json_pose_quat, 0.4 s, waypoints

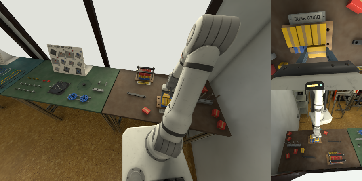R 420 -163 81, 0 -1 -100, 26 97 -1, 59. Base. Camera -2 143 741, 61 -5 -79, -9 -100 0
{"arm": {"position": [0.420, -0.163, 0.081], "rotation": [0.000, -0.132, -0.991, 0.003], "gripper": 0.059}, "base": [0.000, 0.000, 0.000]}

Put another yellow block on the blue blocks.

{"arm": {"position": [0.420, -0.163, 0.075], "rotation": [0.000, -0.136, -0.991, 0.003], "gripper": 0.074}}
